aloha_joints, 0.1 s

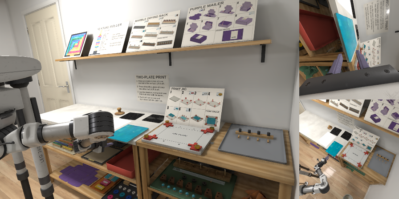R joints -34 97 -125 133 -12 -72 28, 223 526 840, -3 96 -27, 0 27 96, 42. Torso joints 587. Base. Camera 1044 -194 1326, -56 79 -23, 82 56 -7
[-0.590, 1.698, -2.184, 2.318, -0.209, -1.260, 0.488, 0.38, 0.587, 0.000, 0.000, 0.000]

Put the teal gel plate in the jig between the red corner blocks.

[-0.678, 1.548, -2.265, 2.171, -0.471, -1.376, 0.547, 0.38, 0.587, 0.000, 0.000, 0.000]
